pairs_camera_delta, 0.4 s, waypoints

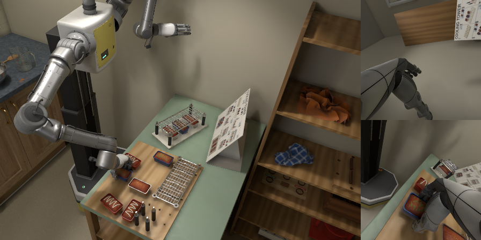R -305 261 1498, -7 75 66, 42 -58 70, 65, tips 12 10 134, 25 92 135, 7 91 135, -11 92 131. L -7 -490 1664, 51 -20 84, -86 -5 51, 104, tips 9 10 133, 25 -112 135, 6 -113 135, -11 -113 131. Camera 1245, 7 -75 -66

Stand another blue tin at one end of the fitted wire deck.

R: position x=+0 y=+0 z=+0 rotation rx=-0.2 ry=+0.0 rz=+0.0 grip=-12 thumb thumb_x=+1 thumb_y=+7 thumb_z=+0 index index_x=+0 index_y=-7 index_z=+0 middle middle_x=+0 middle_y=-7 middle_z=+0 ring ring_x=+0 ring_y=-7 ring_z=+0 | L: position x=+0 y=+0 z=+0
